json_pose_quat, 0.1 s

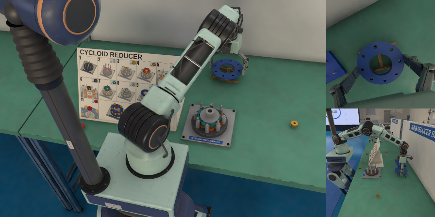R 660 -161 36, 0 -1 -100, -16 -99 1, 135. Base. Camera -479 -244 1024, 64 23 -74, 25 -96 -8
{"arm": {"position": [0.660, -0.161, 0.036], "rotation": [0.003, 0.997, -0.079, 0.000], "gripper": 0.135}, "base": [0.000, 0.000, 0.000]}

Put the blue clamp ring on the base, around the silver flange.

{"arm": {"position": [0.622, -0.157, 0.066], "rotation": [0.001, 0.993, -0.117, 0.001], "gripper": 0.126}}
